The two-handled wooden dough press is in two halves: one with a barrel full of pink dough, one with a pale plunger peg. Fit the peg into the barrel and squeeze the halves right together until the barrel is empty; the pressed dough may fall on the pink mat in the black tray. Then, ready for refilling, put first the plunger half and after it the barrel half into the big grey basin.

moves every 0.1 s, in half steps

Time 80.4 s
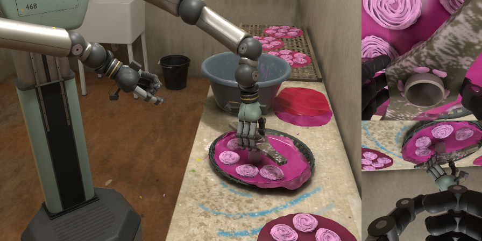C530 R481630513581559492509500600000t500499645i523511609m500512609r477511609e368559470 L560678528517598488559499581076t500550645i523456646m500456647r477454646e508585594

Le486524496
Le486524496
L498496501e486524494
Le486522494
Le484524496
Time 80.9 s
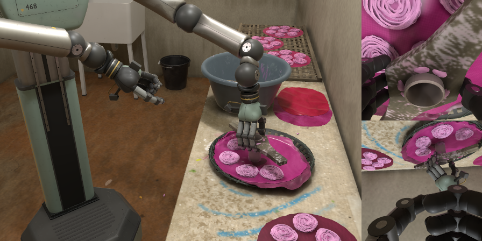C530 R481630513580559492509500600000t500499645i523511609m500512609r477511609e368559470 L560678528517598488559499581076t500550645i523456646m500456647r477454646e504592595

Le482526495
L498494501e478534496
Le480528496
L498496501499500498500e482524495
Le479526494
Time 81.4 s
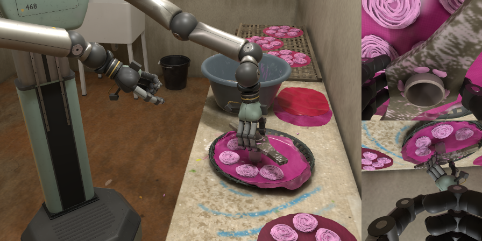C530 R481630513580559492509500600000t500499645i523511609m500512609r477511609e368559470 L560679528517598488559499581076t500550645i523456646m500456647r477454646e500600595

Le479526492
L496494501e477526492
L498494501e477524492
Le476524491
Le474524489
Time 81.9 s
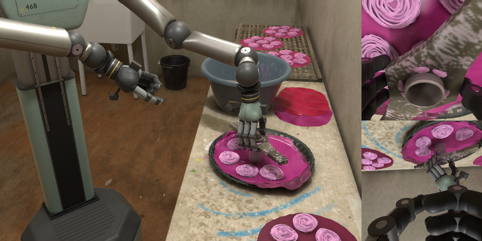C530 R481630513580559492509500600000t500499645i523511609m500512609r477511609e368559470 L560678528517598488559500580076t500550645i523456646m500456647r477454646e493607594

Le474522491
L498494501e474522491
Le474522491
L496494501e474518489
Le469522487
